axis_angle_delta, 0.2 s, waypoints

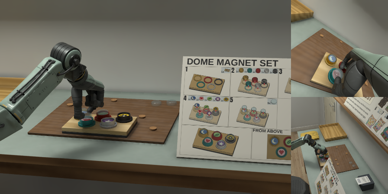R 474 -155 60, 0 1 -100, 99 -13 0, 18, tips 23 30 130, 23 80 131, 8 54 76, -13 52 67. Base. Camera -882 -771 622, 90 28 -32, 28 -96 -3

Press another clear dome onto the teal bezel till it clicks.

position: 0.0 0.0 -0.6; gripper: 0.3; thumb: 0.0 0.8 -0.3; index: 0.1 -0.8 -0.3; middle: 0.0 0.0 0.0; ring: 0.0 0.0 0.0
